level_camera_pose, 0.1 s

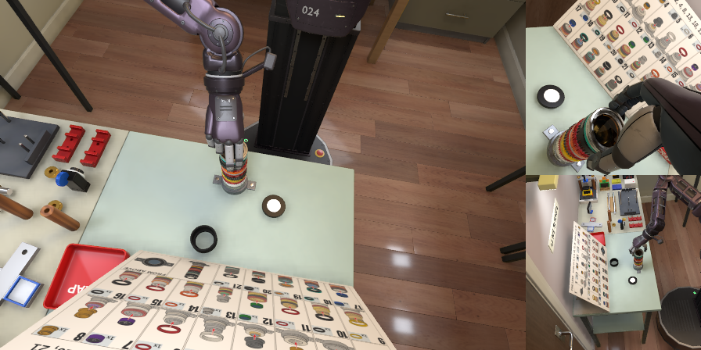R -20 468 293, 0 100 1, 7 1 -100, 61, tips 13 3 105, 20 76 106, 5 76 105, -8 34 55, -18 33 49. Base. Camera 621, 7 89 45, 100 -8 0
R495617323500600501507501400061t500500500i500500500m500500500r500500500l500500500 B500500500

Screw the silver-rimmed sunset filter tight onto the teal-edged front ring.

R495617323500600500542500409061l501500500
